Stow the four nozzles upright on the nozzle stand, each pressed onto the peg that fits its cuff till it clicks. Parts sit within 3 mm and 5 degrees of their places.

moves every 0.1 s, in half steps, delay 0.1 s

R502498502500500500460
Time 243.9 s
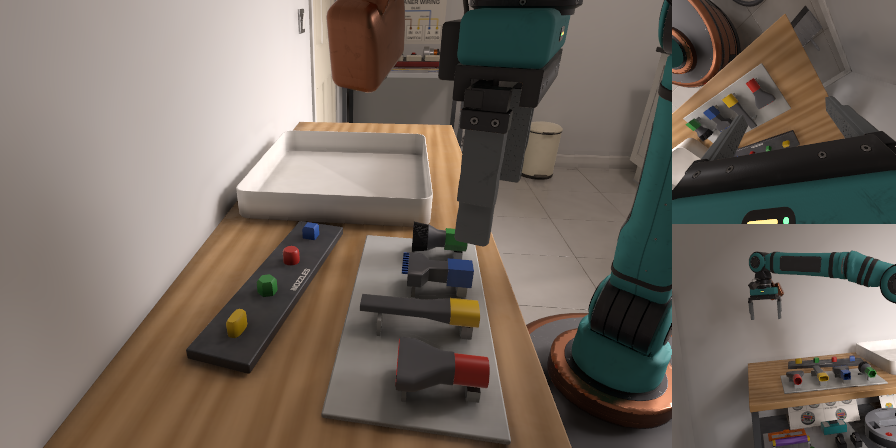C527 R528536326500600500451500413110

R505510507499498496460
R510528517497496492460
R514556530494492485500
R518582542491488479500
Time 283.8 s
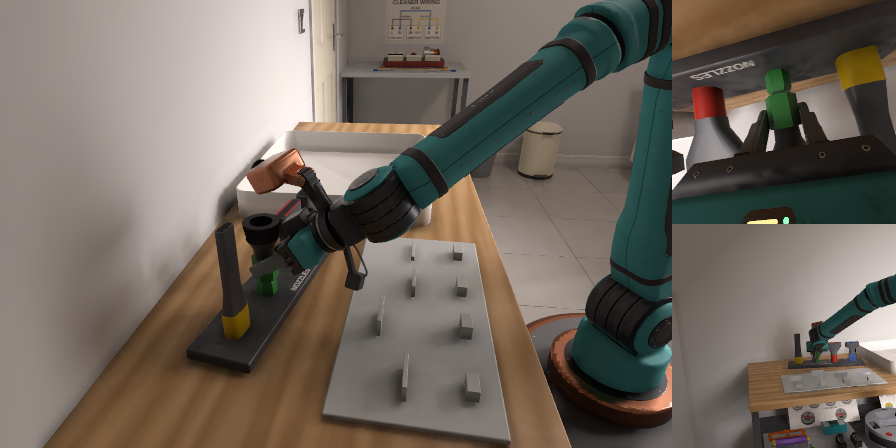C527 R468598406421556526468500405040

R504528499
R502530502
R502530502
R502532502
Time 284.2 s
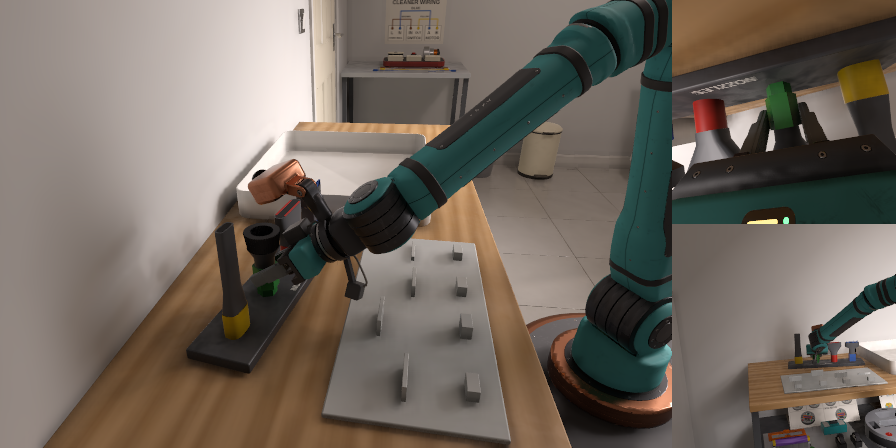C527 R468602406421556526468499405040

R502524502
R502522502
hold
R502512502
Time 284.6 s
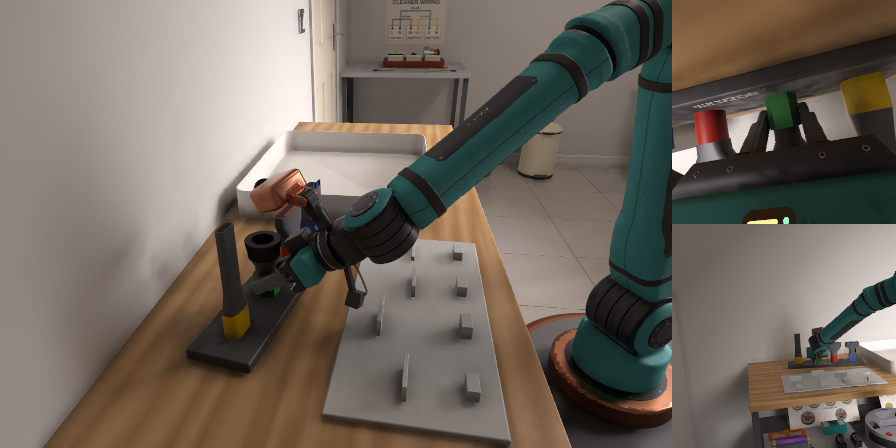C527 R468605406421555526468499405040

hold
hold
R502502502
R502496502
R502494502
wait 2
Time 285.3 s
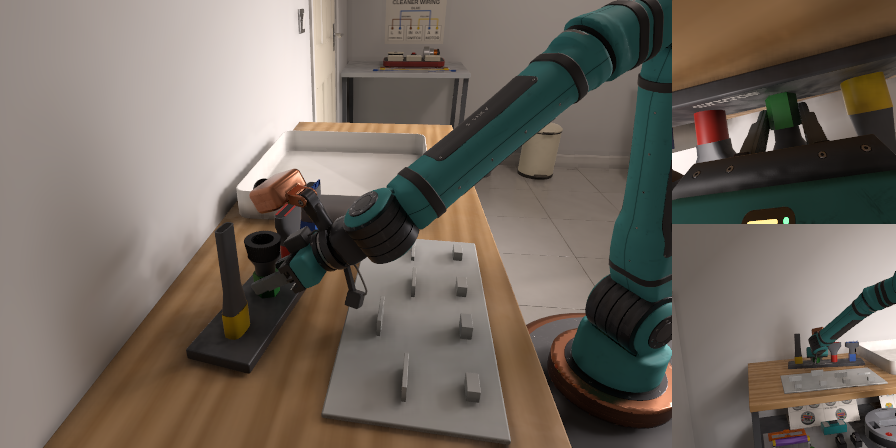C527 R468605406421556526468499405040

hold
R502496502
R502498502500500500522
hold
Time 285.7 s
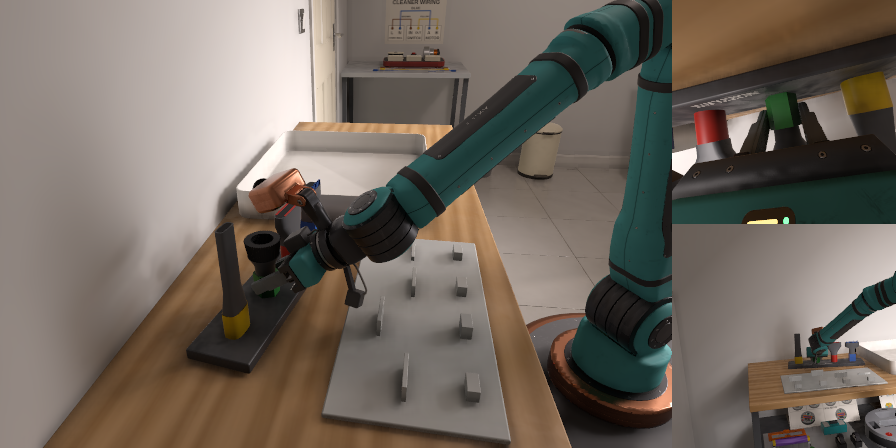C527 R468605406421556526468499405040

hold
hold
R506498499
R523492495497502494500
R544482486496502484500
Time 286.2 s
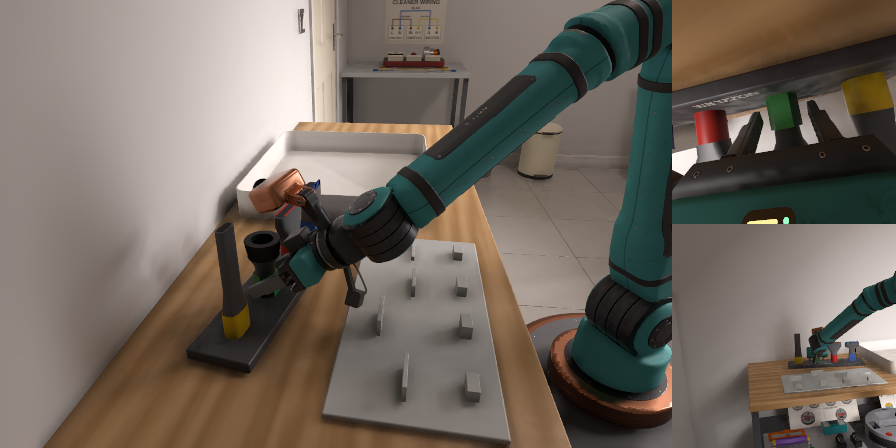C527 R468606406421556526468499405062

R572468478490500473500
R591454469489500463500
R602442467486500458500
R602436465484500456500
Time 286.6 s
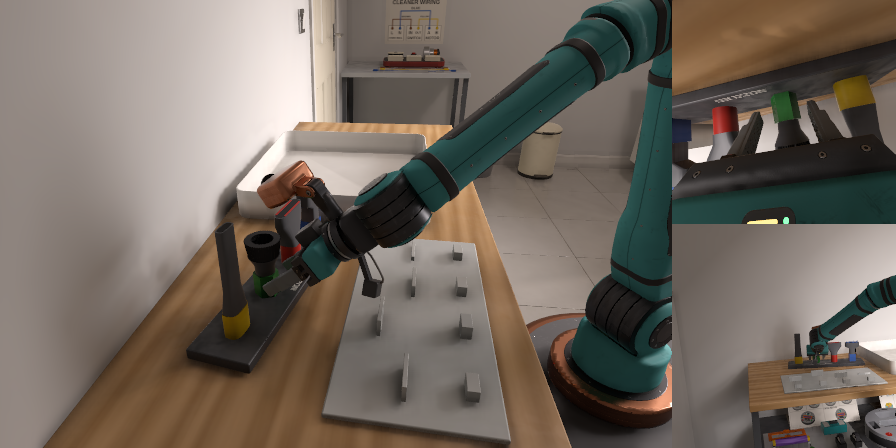C527 R477602403428565525467500405062

R591436469486498460500
R573442474487498467500
R548460483493498477500
hold
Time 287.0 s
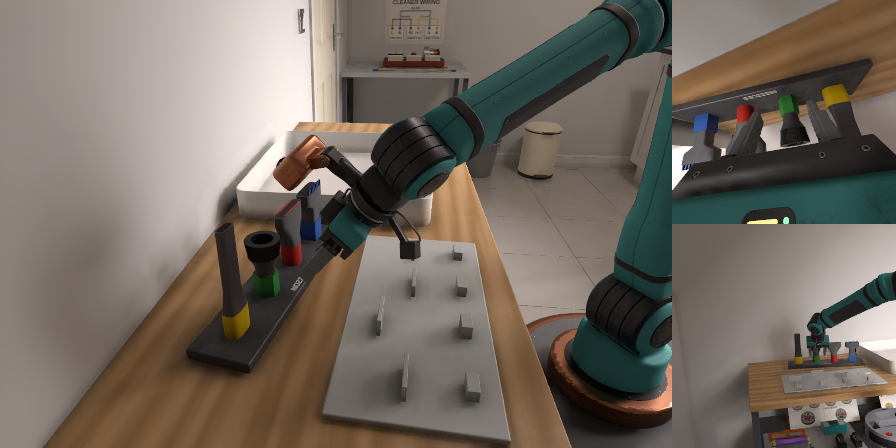C527 R491593399444580519468500405062

R512490498
hold
hold
hold
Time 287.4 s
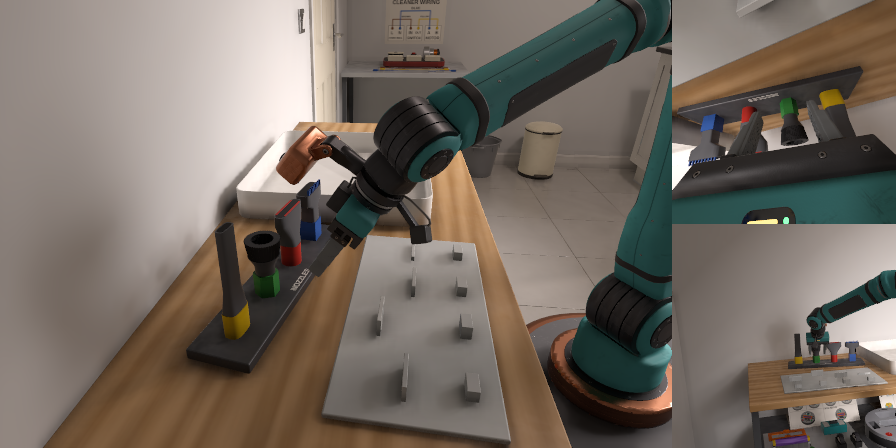C527 R494590397448584517468500405062

hold
hold
hold
hold
